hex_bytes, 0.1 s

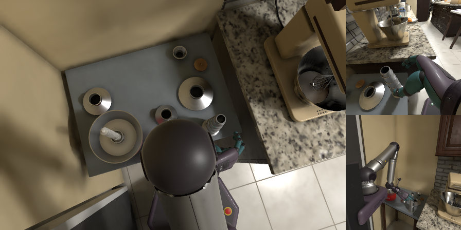R 162 820 73, -2 73 68, 100 0 2, 78, tips 15 0 125, 24 93 125, 6 94 125, -10 40 66, -21 39 60. Base. Camera 1803, 0 98 17, 100 0 0

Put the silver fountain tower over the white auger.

80480283C8008008003337FF8198007F67D47FA8077DF800800800800800800800800800800
